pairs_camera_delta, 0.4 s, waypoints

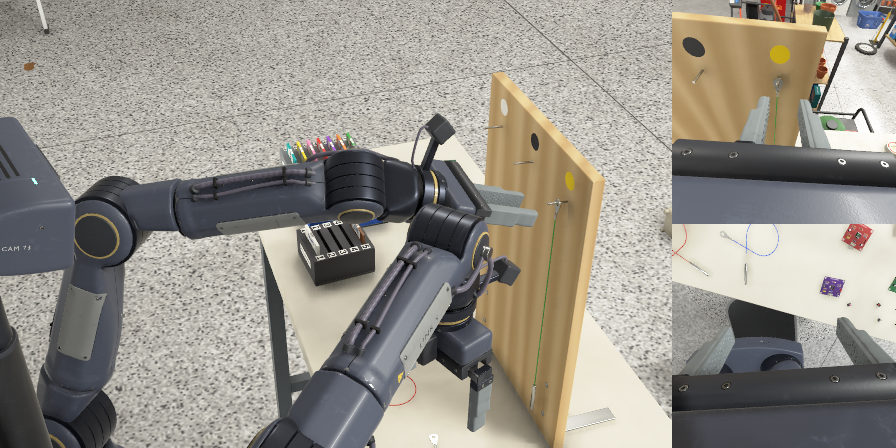R 126 198 1122, 3 81 59, 60 45 -66, 110. L 227 -19 1164, 92 11 38, 26 56 -79, 30. Camera 1905, -4 -81 -59

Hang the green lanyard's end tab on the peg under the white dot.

R: position x=+1 y=-1 z=+0 | L: position x=+47 y=-5 z=+22 rotation rx=+0.1 ry=+0.0 rz=-0.1
